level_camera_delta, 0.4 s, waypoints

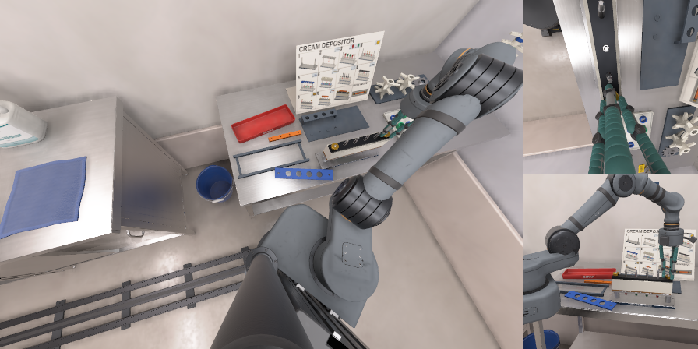R 531 622 432, 0 100 0, -78 0 62, 28. Base. Camera 766, 0 93 36, 100 0 0

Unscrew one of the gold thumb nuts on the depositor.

R500500500500401500487 B500500500
